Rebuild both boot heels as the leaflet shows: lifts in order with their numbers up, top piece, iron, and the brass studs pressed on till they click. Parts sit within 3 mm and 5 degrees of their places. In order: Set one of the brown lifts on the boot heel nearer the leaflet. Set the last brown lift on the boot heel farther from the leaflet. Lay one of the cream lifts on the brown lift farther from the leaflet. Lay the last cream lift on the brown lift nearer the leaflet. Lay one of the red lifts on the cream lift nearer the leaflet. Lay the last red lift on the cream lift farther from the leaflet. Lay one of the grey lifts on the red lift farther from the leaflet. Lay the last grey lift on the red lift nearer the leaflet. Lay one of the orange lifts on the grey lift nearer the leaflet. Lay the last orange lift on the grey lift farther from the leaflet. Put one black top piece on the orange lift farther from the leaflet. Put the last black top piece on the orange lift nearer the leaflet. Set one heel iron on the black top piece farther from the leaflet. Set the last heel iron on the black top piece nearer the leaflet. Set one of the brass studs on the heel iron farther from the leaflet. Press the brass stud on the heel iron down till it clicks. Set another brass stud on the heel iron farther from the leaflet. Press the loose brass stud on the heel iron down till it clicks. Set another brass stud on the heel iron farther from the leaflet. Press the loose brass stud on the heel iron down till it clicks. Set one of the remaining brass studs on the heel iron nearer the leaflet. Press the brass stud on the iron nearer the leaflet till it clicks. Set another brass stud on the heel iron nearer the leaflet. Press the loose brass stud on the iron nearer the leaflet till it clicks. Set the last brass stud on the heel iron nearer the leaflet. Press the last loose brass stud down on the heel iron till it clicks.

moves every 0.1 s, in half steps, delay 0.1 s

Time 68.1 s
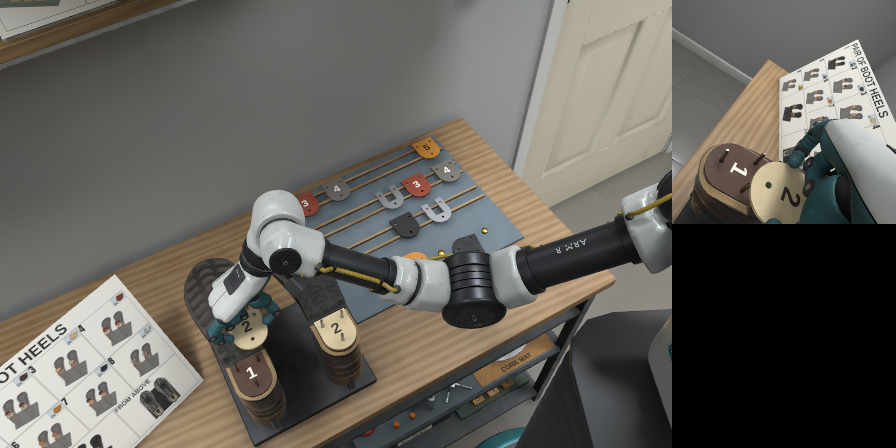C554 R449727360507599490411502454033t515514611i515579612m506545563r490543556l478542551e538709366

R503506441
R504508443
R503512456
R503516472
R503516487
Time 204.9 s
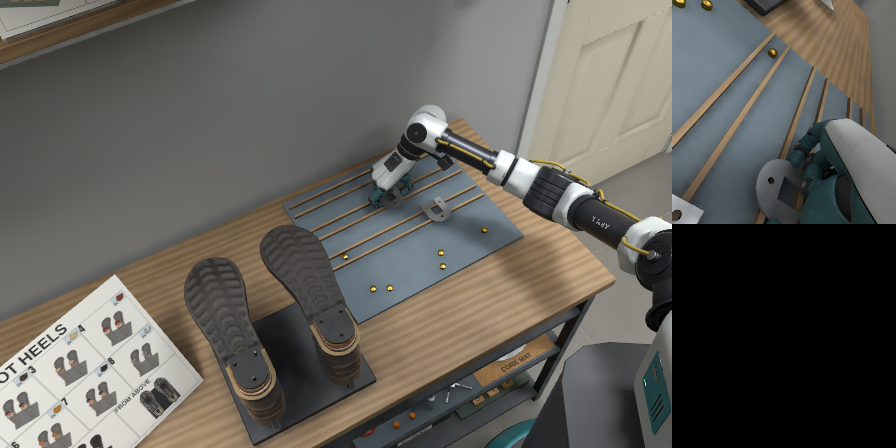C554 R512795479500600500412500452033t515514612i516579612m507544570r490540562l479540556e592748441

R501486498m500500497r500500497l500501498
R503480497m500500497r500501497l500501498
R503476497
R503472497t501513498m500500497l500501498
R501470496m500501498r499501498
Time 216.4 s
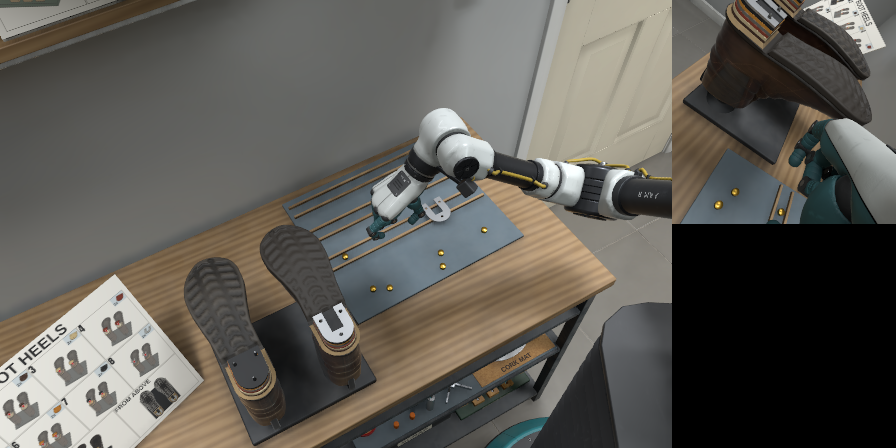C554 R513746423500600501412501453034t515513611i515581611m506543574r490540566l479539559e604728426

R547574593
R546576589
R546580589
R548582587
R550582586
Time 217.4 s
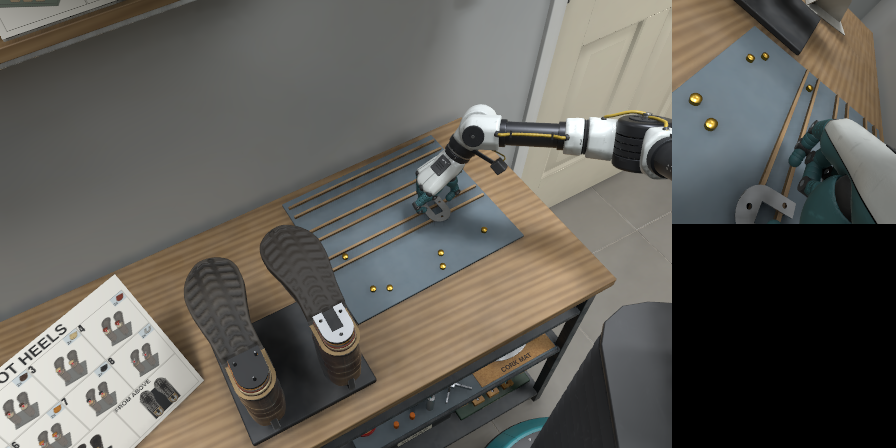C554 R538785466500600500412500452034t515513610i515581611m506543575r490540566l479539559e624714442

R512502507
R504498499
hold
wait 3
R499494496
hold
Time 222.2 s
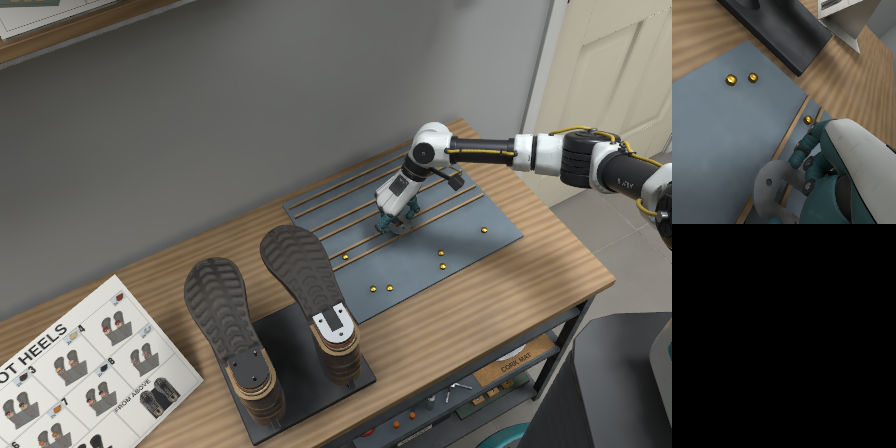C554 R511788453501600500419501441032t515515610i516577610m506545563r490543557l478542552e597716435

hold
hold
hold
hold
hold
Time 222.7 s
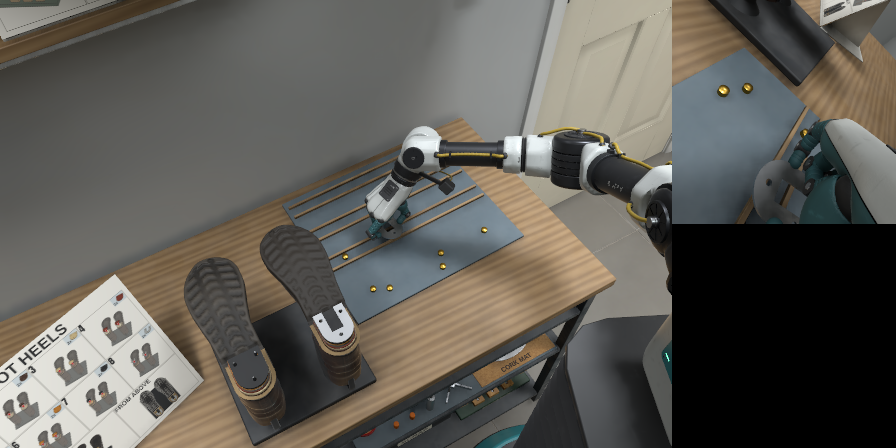C554 R509788452501600500420500440032t515515610i516577610m506545563r490543557l478542552e594716435

hold
hold
hold
hold
R492468502
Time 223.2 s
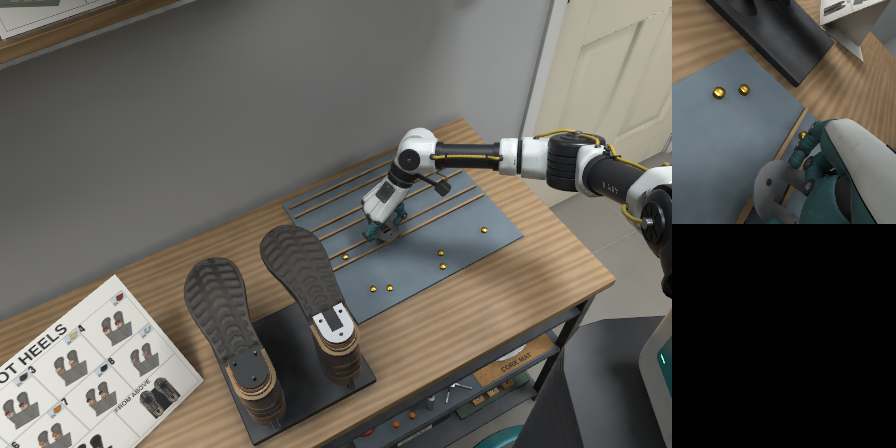C554 R507788451501600500420501440032t515515610i516577610m506545563r490543557l478542552e593716434

R481438505
R470408504502502499500
R465394499
R459382492502504499500
R456382483502504499500
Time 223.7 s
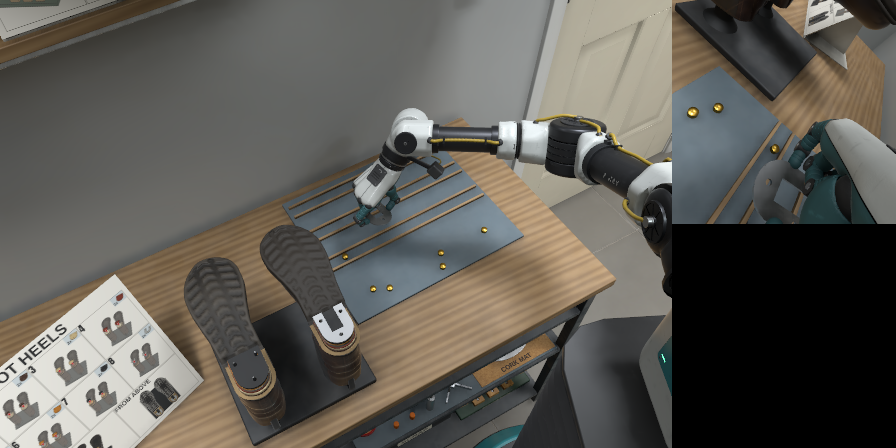C554 R502772452501600501420501440032t515515610i516577610m506545563r490543557l478542552e592709438

R455388469502504499500
R454388458504504499500
R453394446504504499500
R452402436502504499500
R451412424502504499500
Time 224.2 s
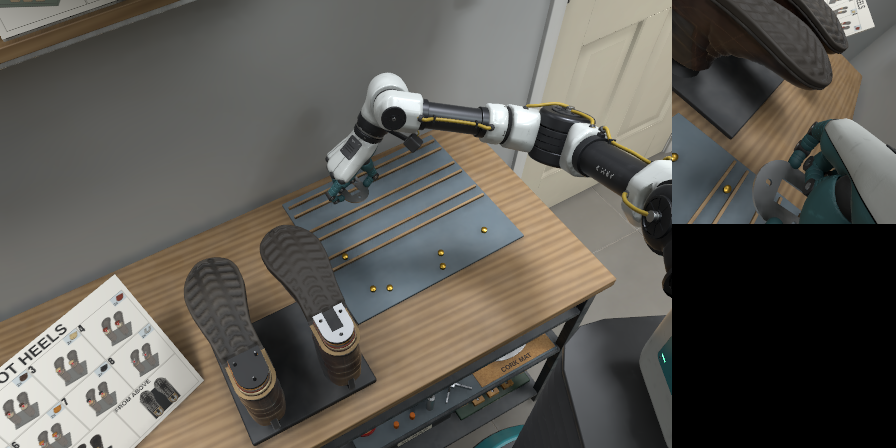C554 R490743444502600503418504444032t515515610i516577610m506545563r490543557l478542552e584705438

R451420416504504499500
R451428407504504499500
R451436401504506499500
R452446395504506499500
R453454390504504499500
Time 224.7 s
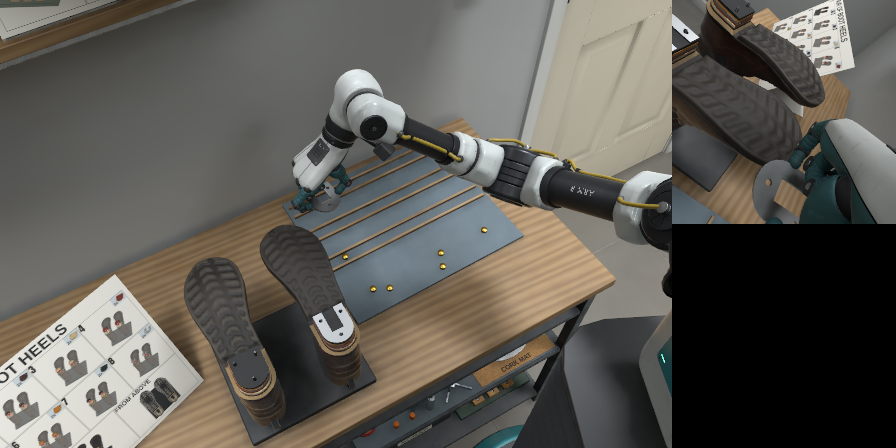C554 R477724422503600505415505447032t515515610i516577610m506545563r490543557l478542552e562714422

R454464388503504497500
R455474386503504497500
R455486384504504499500
R454498386504504501500
R454510386504504499500
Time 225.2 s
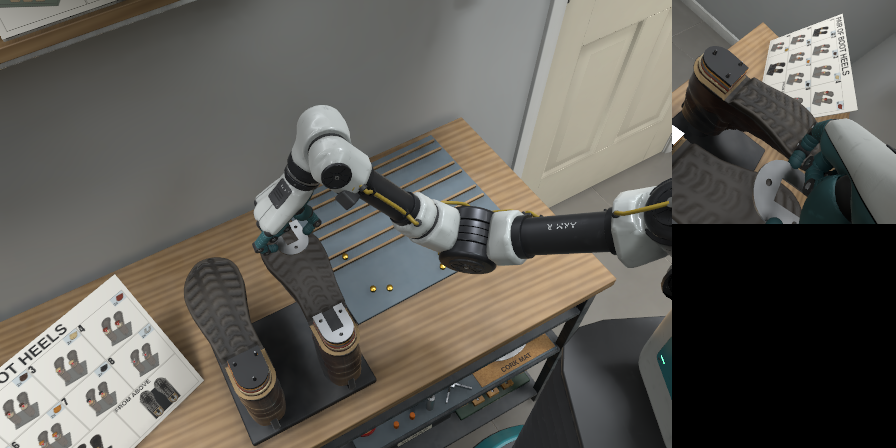C554 R464716393505600508413508451032t515515610i516577610m506545563r490543557l478542552e541716390

R454520386502504499500
R454534396502504499500
R458544410
R468542434
R478534456
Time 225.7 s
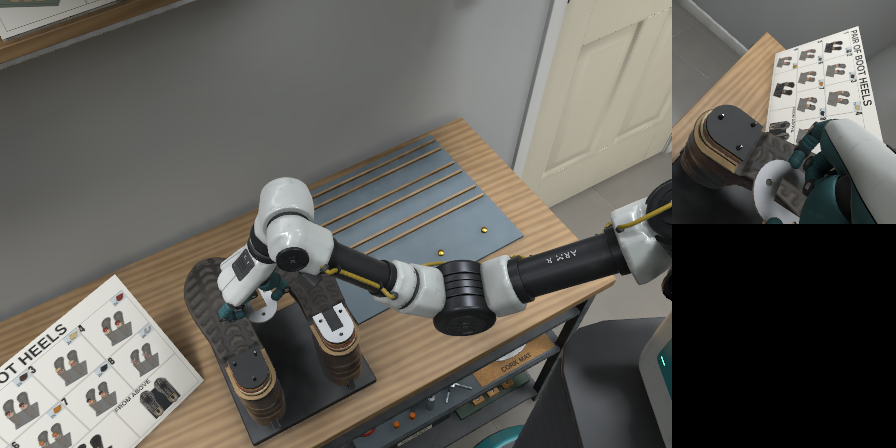C554 R452724366507599510412511454032t515515610i516577610m506545563r490543557l478542552e535714364

R488518478
R496508491
hold
R503498497
R503496497
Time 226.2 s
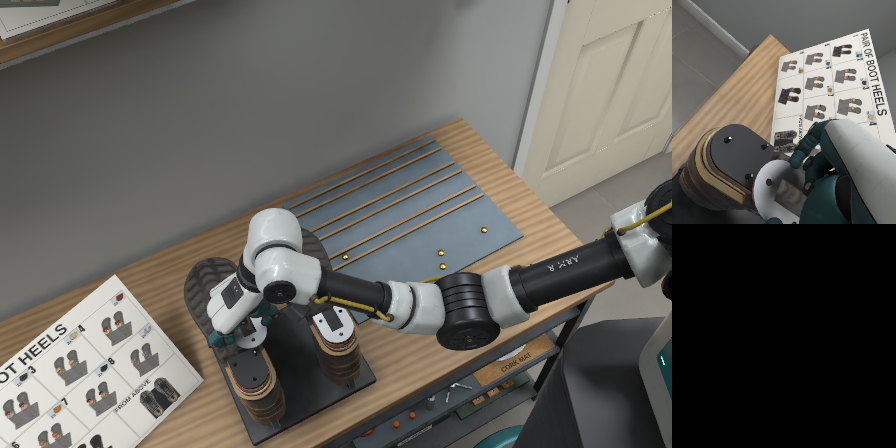C554 R448729360506599510412510454032t515515610i516577610m506545563r490543557l478542552e535714359

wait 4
R504496499
hold
hold
hold
R502498477502500499500
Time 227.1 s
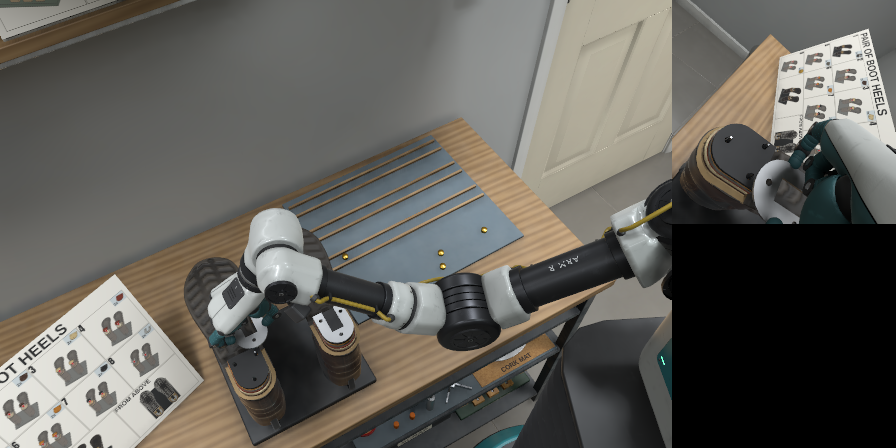C554 R449729360506599510412510454032t515515610i516577610m506545563r490543557l478542552e535714359

R500502454
R501504440502500499500
R499506442503500497500
R501510456
R502514475
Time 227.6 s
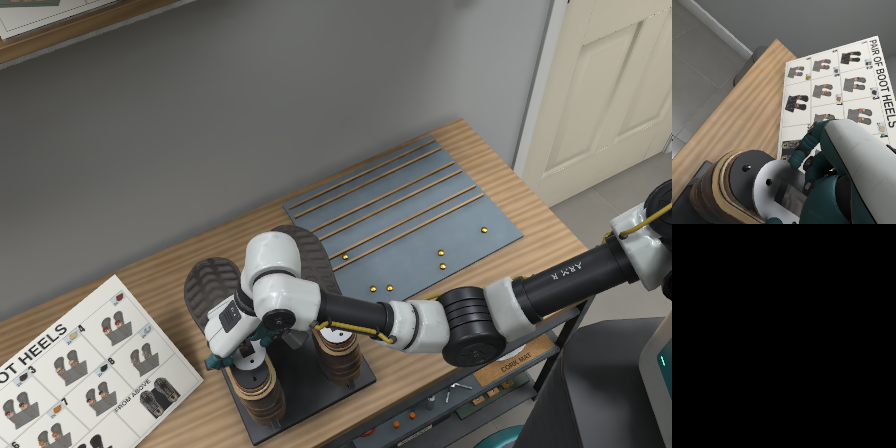C554 R448731350508599511412512454032t515515610i516577610m506545563r490543557l478542552e536713352

R503516489
R503514495
R501514498
R501514498
hold
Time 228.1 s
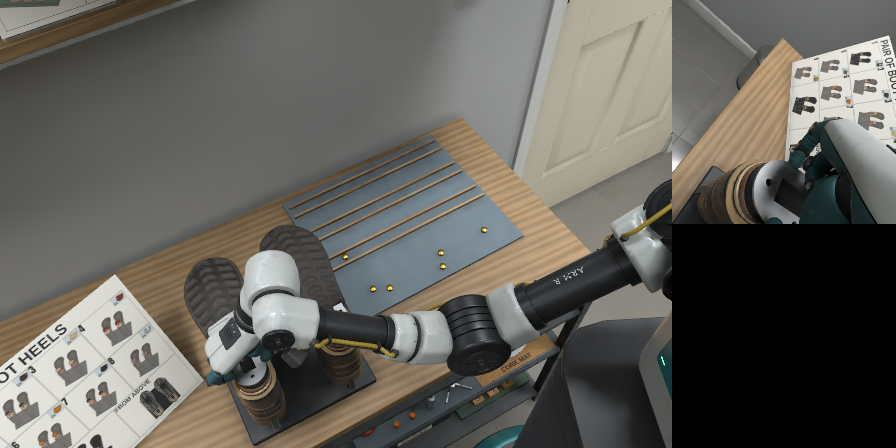C554 R448735347508599511412512454032t515515610i516577610m506545563r490543557l478542552e537714350

R504500499
hold
hold
hold
Rt501512500i501490500
R501494498t502505507i500498509m500499504r500499502l500500501
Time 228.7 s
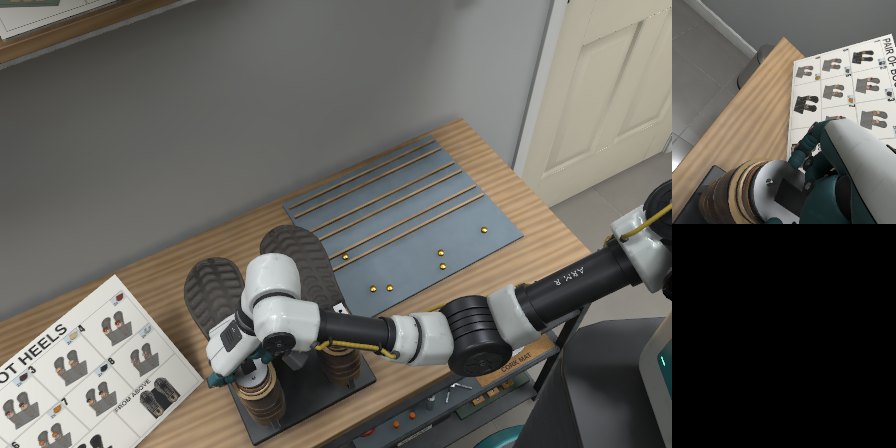C554 R448737347508599511412512454032t515515610i516577610m506545563r490543557l478542552e537715350

R501492498t500495512i500509514m500498508r500499505l501498506
R504492499500500500500t499488511i500512512m500500507r500498508l500498504
R504492499t499486507i500511506m500500506
R502482499t501492502m500500504r500498503l500500502
R501468498t501497501i500501500r500500502
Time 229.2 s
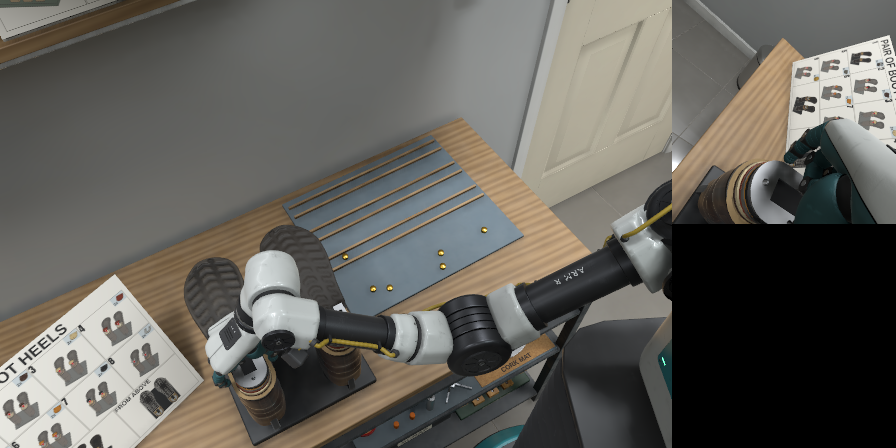C554 R448735347508599511412512454049t515504624i515591626m506544573r490540565l478539556e537714350

R503466497t500499500r500500501
R503472497t499500500l500500502
R503482497
R501490498
R501494498
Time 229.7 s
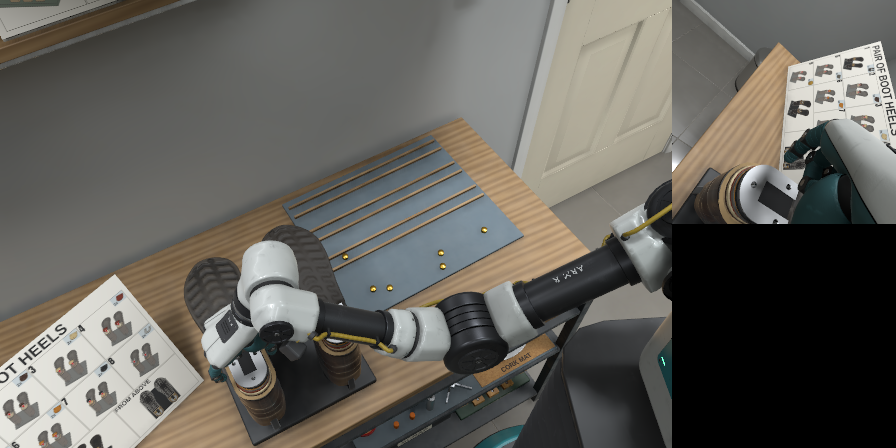C554 R448729347508599511412512454050t515503624i515591625m506544574r490540566l478540559e535712349

hold
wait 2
R516480521498508501500t500501498i500496496
R529462546499518502500t501508493i500488483
R542450574499526502500t501512484i501488483
R553448590497532503500t500510485i501491489
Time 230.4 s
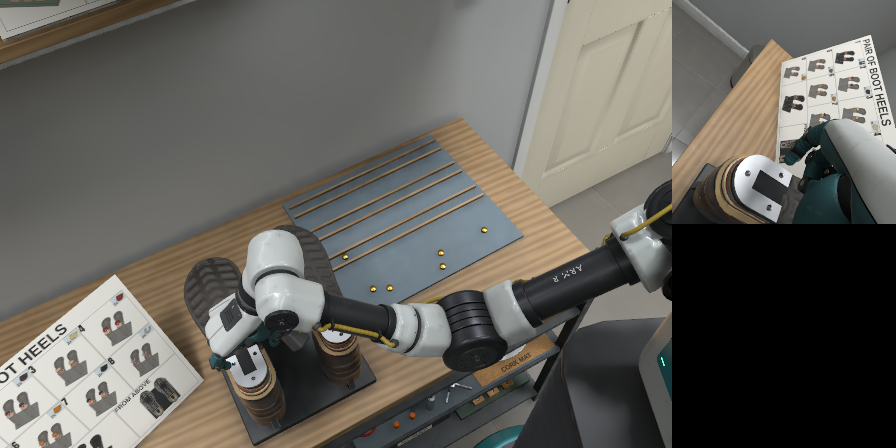C554 R451725352508599510409511460043t516506622i515583619m506544574r490540566l478540559e536713352

R560452602497536503500t500509490i501490497
R561462606497536503500t501510496i501493499
R564474609499536502500t501506498i501494499
R567486613499538502500i500496500
R567500613499538504500i500497500
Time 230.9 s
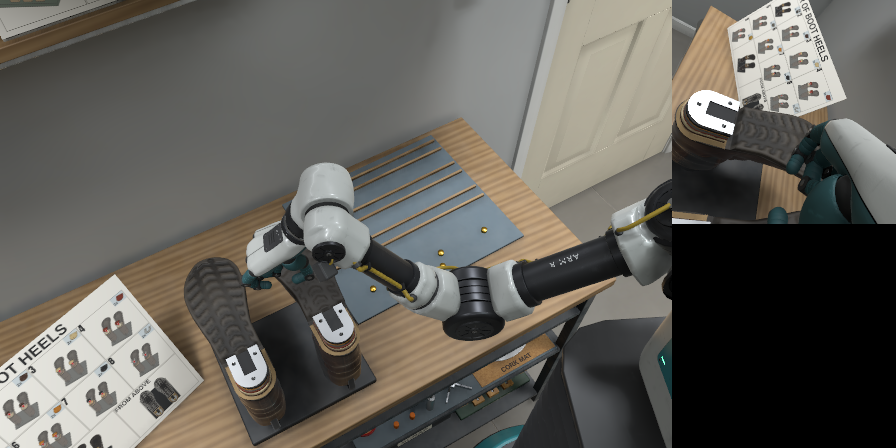C554 R465715378506600505401507489019t517523606i517569607m506544574r490540566l478540559e540721368

R566514609497536505500
R567530604499536504500t500503500i500499500
R567546598499534502500t500504500
R563562589499532502500t500500501i500499500
R558576578499530504500t500502500i500496499m500500499r500500499l501500499
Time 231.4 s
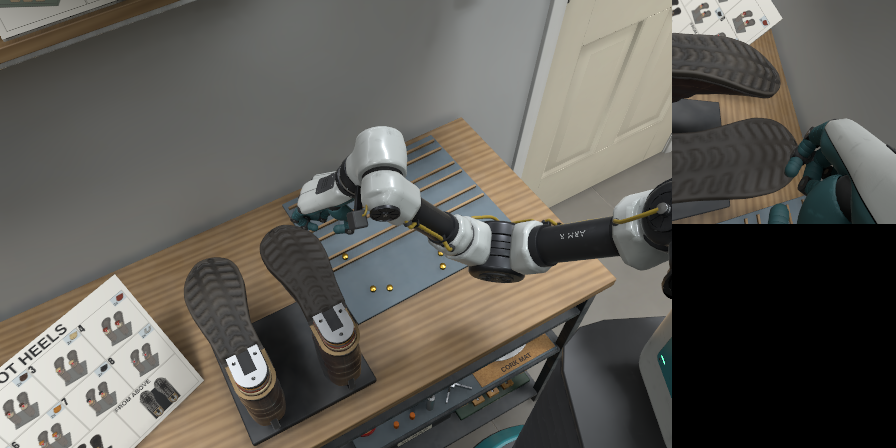C554 R482722407504600502402503522015t517526606i517566608m506544574r490540566l478540559e558730400

R554592564501528504500t500501500i500499500m500499500r500501500l501500500
R548604549501524504500t500504499i500497499m500500499r500500499l501500499
R540612535499520502500t501501500i500502500m500500501r500500501l500499501
R533620522499516502500
R527622507501512502500l500500501
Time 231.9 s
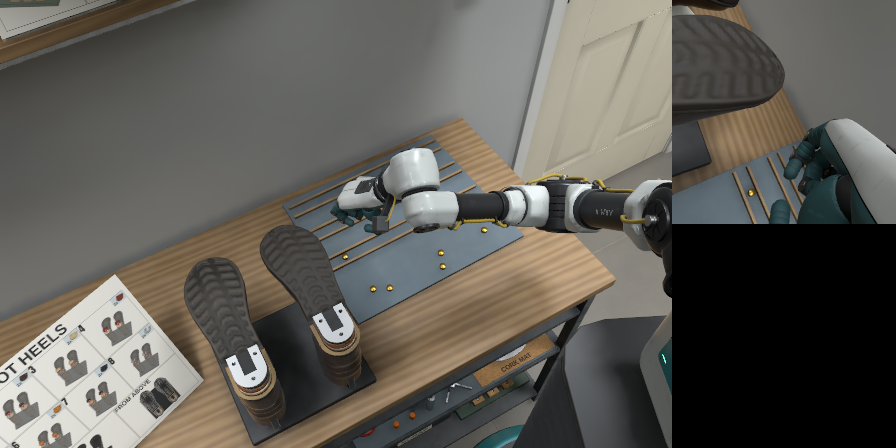C554 R495747423501600500410501544011t517528606i518564607m506543574r490540566l479539559e590730421

R522626496502510501500
R515622488
R511612480500504500500
R507588480
R506562484
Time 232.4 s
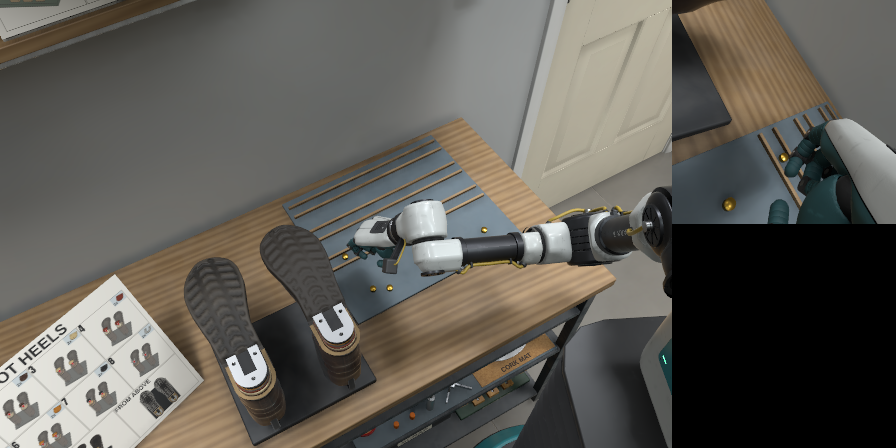C554 R500779422500600500414500550012t518528606i518566607m506543575r490540566l479539560e601742407

R502534491
R501514496
R499500496501502502500
hold
hold
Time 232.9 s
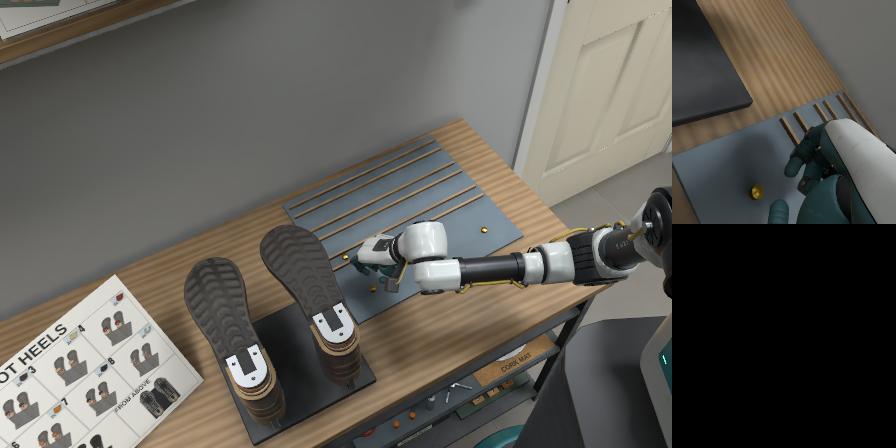C554 R501788420500600500414500551012t518528606i518566607m506543575r490540566l479539560e602745401

hold
hold
hold
R498498499
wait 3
R497514490
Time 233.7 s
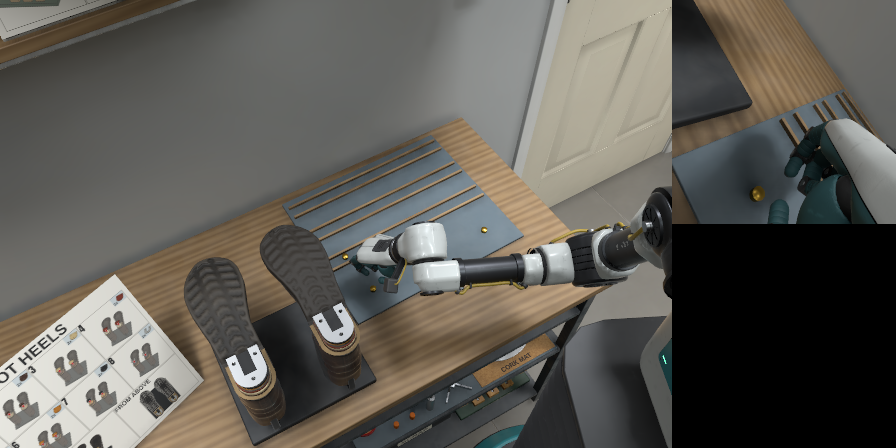C554 R500788420499600500414499552012t518528606i518566607m506543575r490540566l479539560e602745400

R493530483499498498500
R494532485
R496526493
R499520498
R499514498
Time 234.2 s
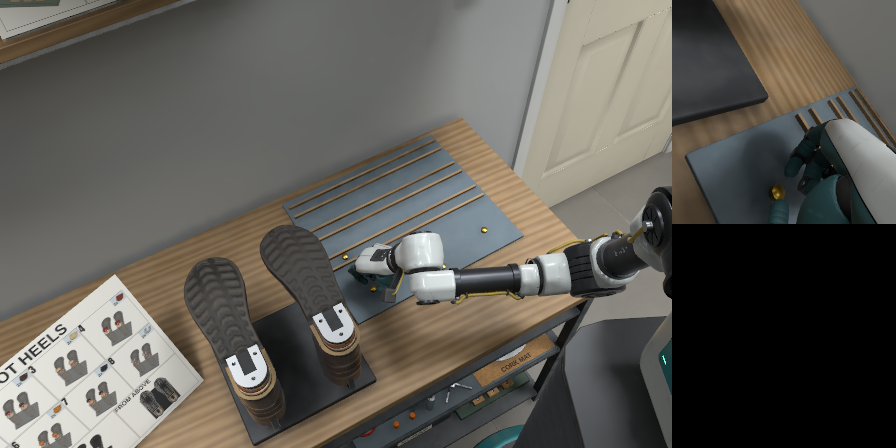C554 R499795418500600500414500551012t518528606i518566607m506543575r490540566l479539560e600747396

R500506500
hold
hold
hold
Rt499505500i500495500
hold
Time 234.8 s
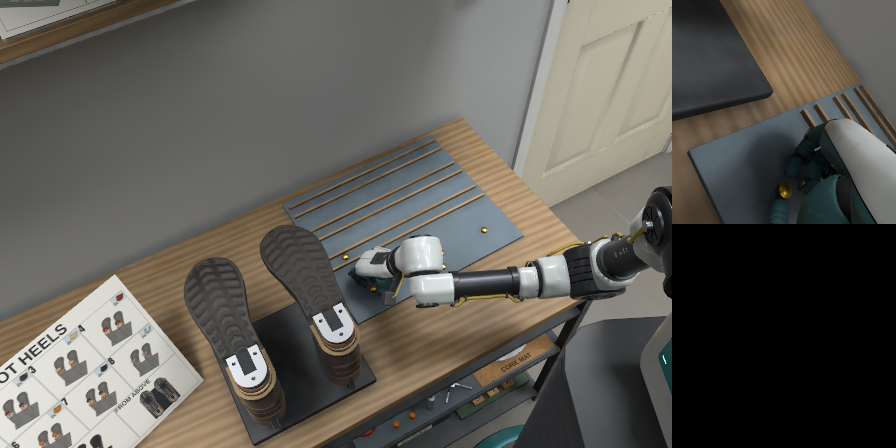C554 R499797418500600500414500551012t518528606i518566607m506543575r490540566l479539560e600747395

Rt500504500i500495500
Ri501495500
Ri501495500
Rt500502500i500495500
Rt500500499i500499499m500500499r500500499l500500499
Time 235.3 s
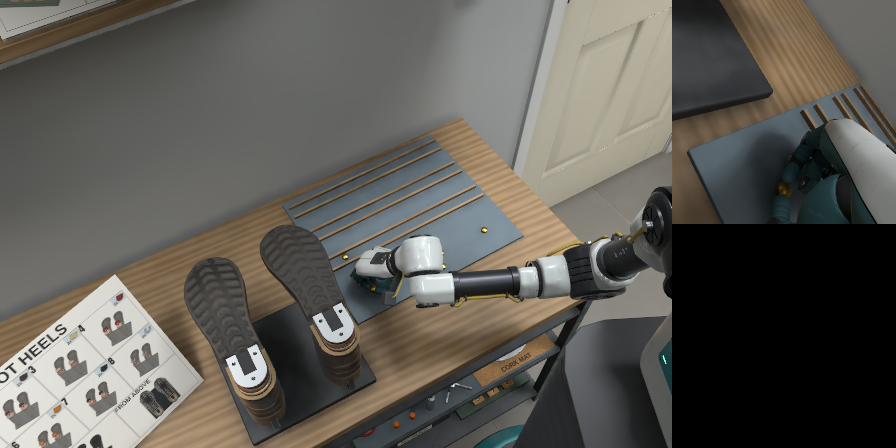C554 R499797418500600500414500551004t517532607i519559608m506543575r490540566l479539560e600747395

R501498498t501503498i501498498m500500497r500500497l500500498
Rt501505497i501496497l501500497
Rm500500497r500500497
R499496498t500506498i500494498m500500497r500500497l501501497
R499492498t500505498i501494498m500500497r500500497
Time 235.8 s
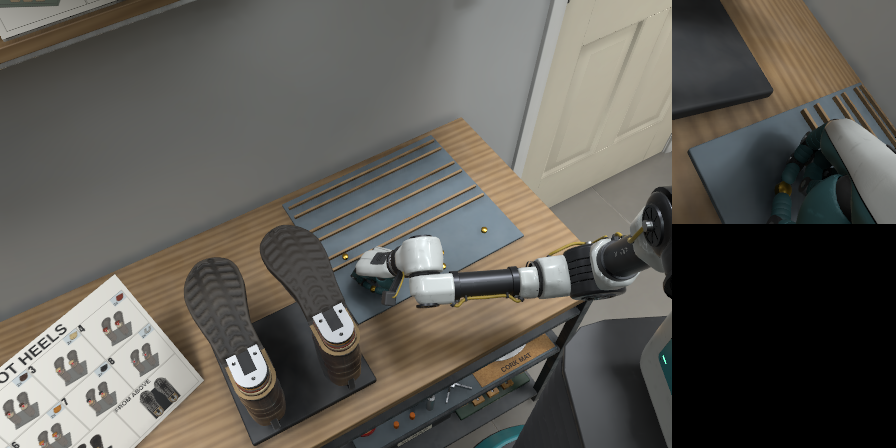C554 R499797418500600500414500551002t518534605i519558607m506544571r490540563l479539557e600747395

R499486498m500500497r500500497l500500498
R499480498i501494497m500500497r500500497l500500498
R499476498
R501472498m500500497r500501497l500501498
R501472498
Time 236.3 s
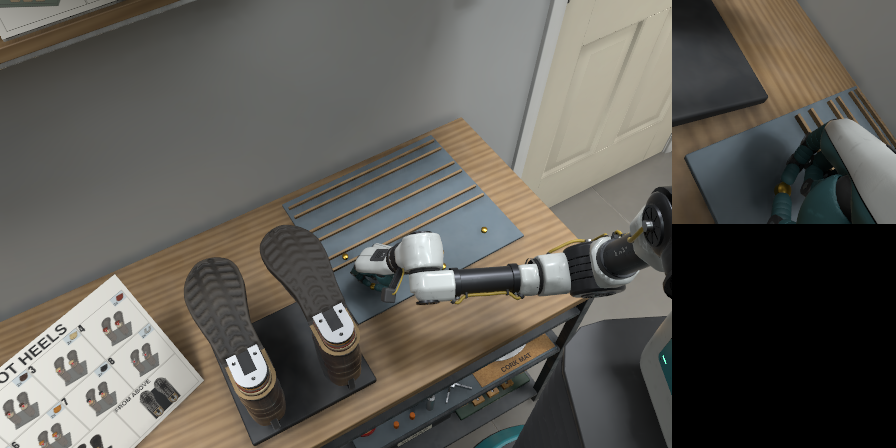C554 R499793418500600500414500551002t518534606i518558608m507544566r490540559l479540553e600747396

R499478498
R499484498m500501498r499501499l500501499
hold
hold
Rr500502499
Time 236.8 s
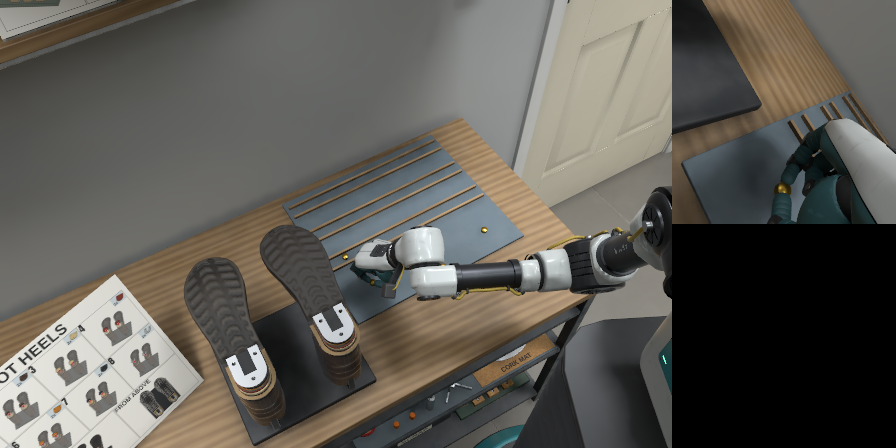C554 R499789418500600500414500551002t518534606i518558608m507545563r490542556l478542551e600746398

hold
R501492498
R506470492500496500500
R512442484500490500500
R516414473500484500500
R518396464500480500500
R512384458500476500500
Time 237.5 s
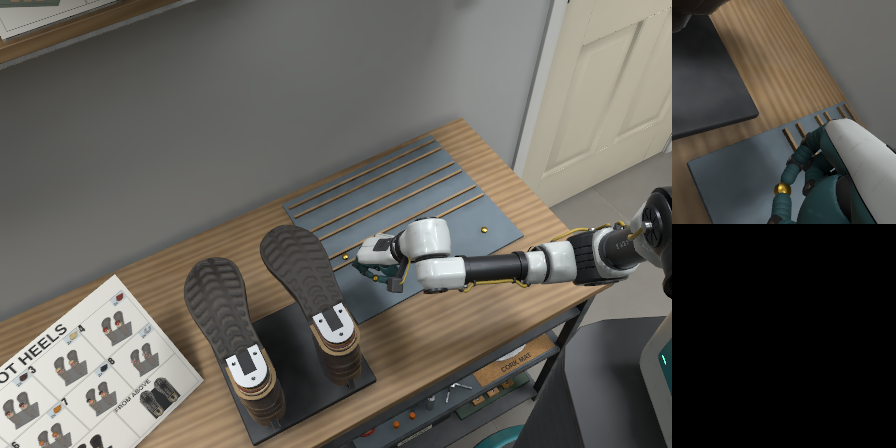C554 R501779415500600500411500545002t518534606i518558608m507545563r490543556l478542551e603745402

R507382455499474498500
R501382450499474498500
R496384445499472498500
R489384441500470500500
R484390438500468500500
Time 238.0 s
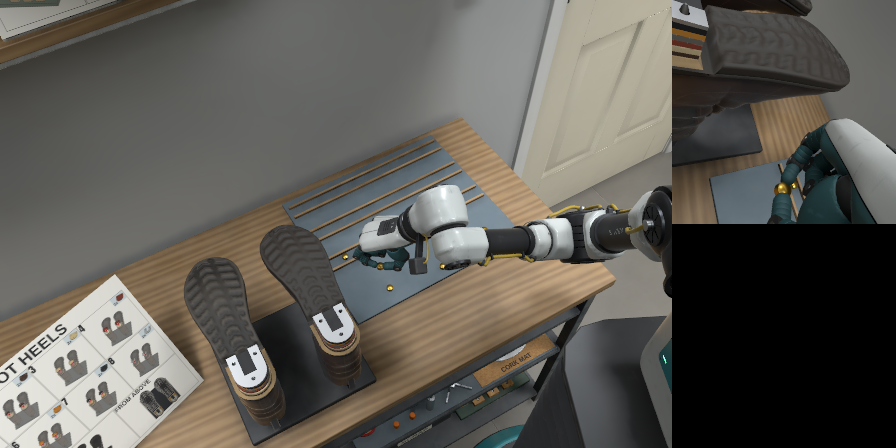C554 R503750404500600500403500524002t518534606i518558608m507545563r490543556l478542551e596740410

R473398429499464498500
R463412421499462498500
R445446417500460500500
R436482422500462500500
R445508440500472500500
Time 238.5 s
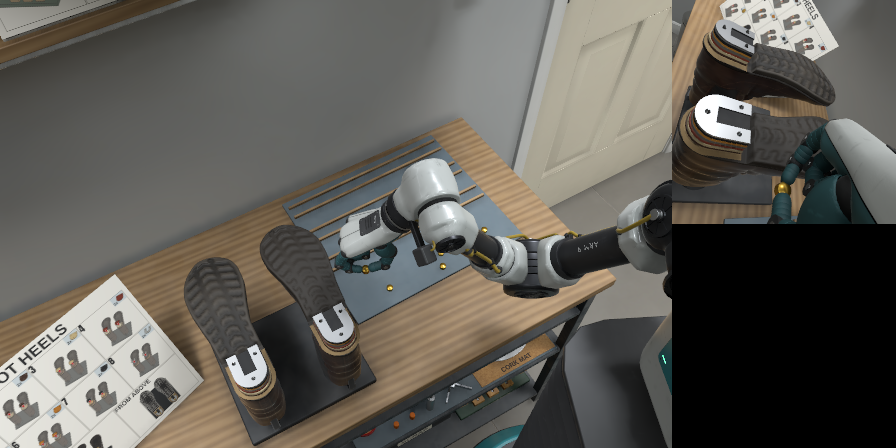C554 R495727386500600501400500492002t518534606i518558608m507545563r490543556l478542551e568740390

R464520464500484500500
R482518486
R492508494498498501500
R499500496
hold
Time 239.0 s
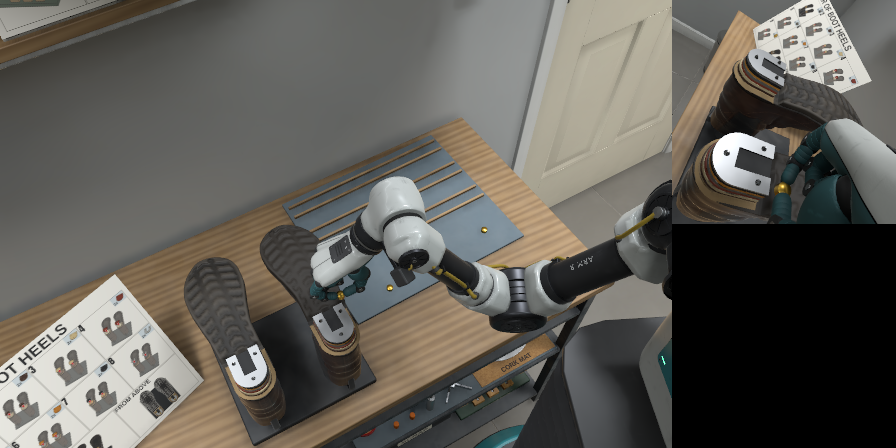C554 R486730377501600500403501478002t518534606i518558608m507545563r490543556l478542551e561740378

hold
Rt500505498i501493496
hold
R503496497
hold
R503498497
R503498497
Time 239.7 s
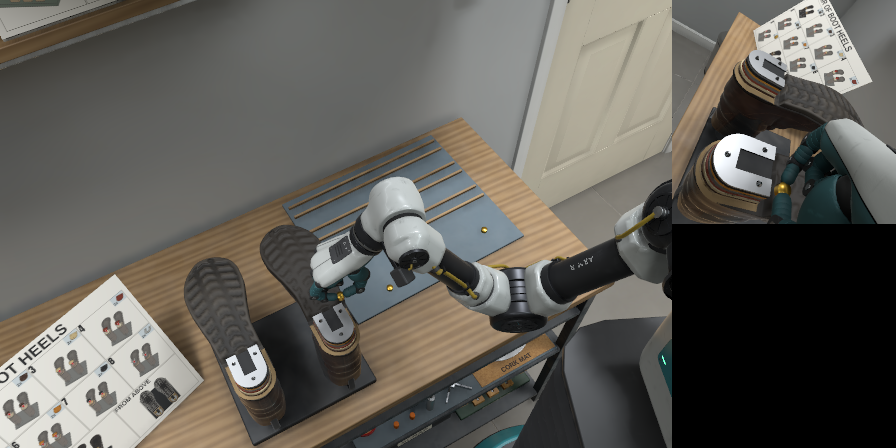C554 R486731377501600500403500478002t517534606i518558608m507545563r490543556l478542551e562740377

hold
hold
R502496477
R503498456
R502498444502500501500
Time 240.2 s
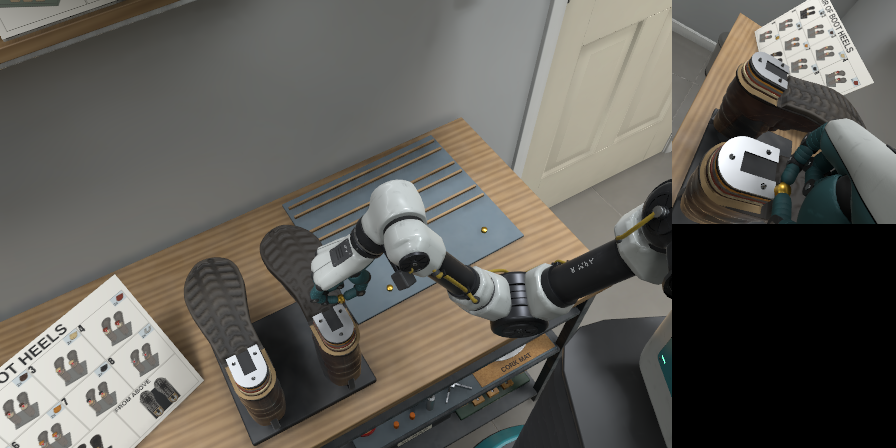C554 R486731374500600500403500478002t517534606i518558608m507545563r490543556l478542551e561740375

R502498446
R502500454
R502504462
R502508477
R501512487
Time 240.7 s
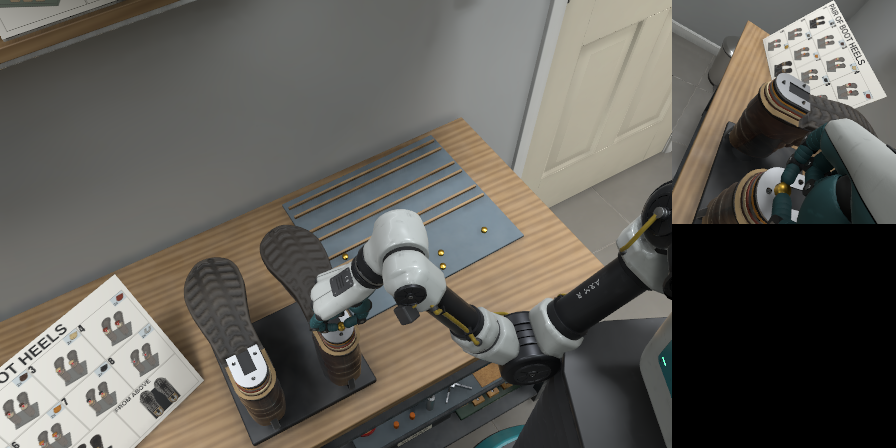C554 R486732363500600501403500478002t517534606i518558608m507545563r490543556l478542551e561739355

R501514496
R501512498
hold
hold
R503496497
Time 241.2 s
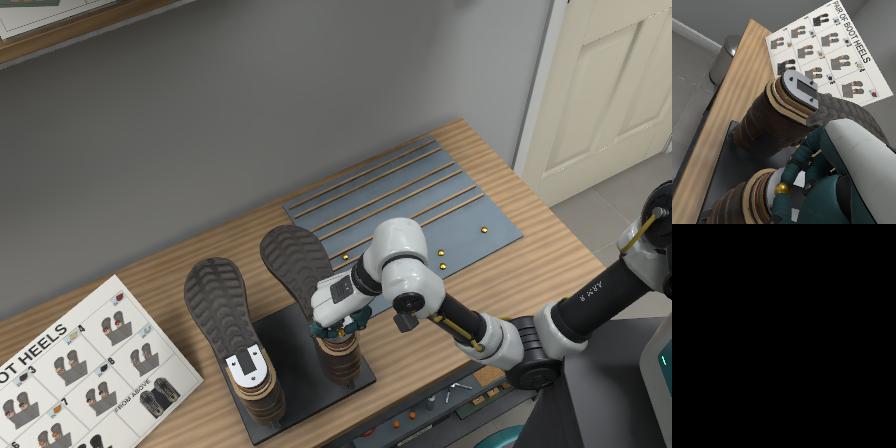C554 R486735362500600501403500478002t517534606i518558608m507545563r490543556l478542551e563740354

hold
Rt501504499
Rt501502499i501496498
Rt500500499i500499500
R503494497t500498500i500502500
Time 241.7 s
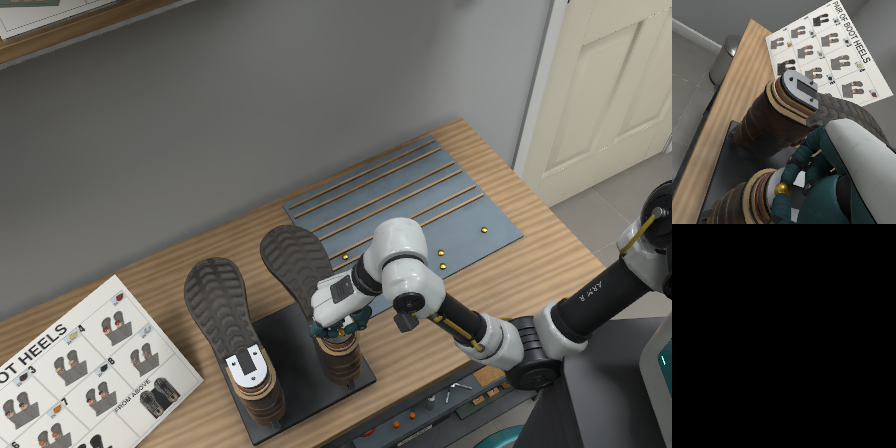C554 R486735362500600501403500478003t518534606i518558608m507545563r490543556l478542551e563740354

R503490497t500495501i500504500
R501486498t500496500
R500484500t500499500i499503500m500500501r500499501l500500501
R501488502m500499505r500498503l501498503
Rm500498507r500497504l500499503
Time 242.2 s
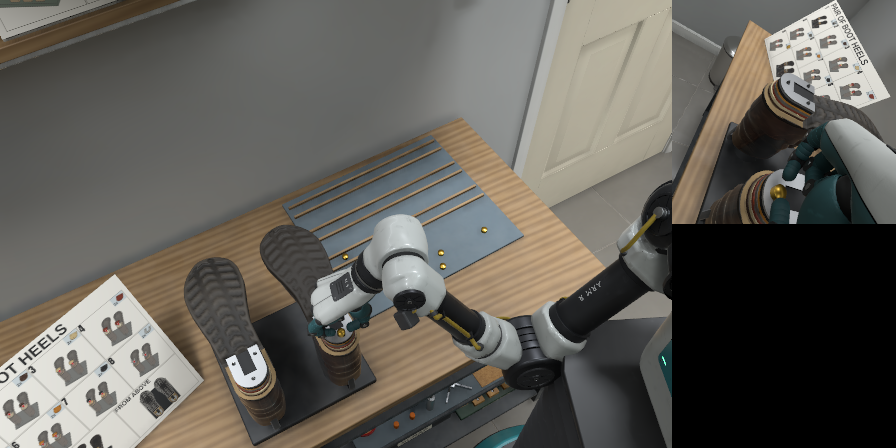C554 R486733362500600501403500478009t517530606i518563608m507544564r490543557l478542552e562740354

Rm500499507r500499506l500498505
R503496497m500500506
Rr500500502l500500503
Rt500505500i501494500m500501503r500499504l501500503
hold
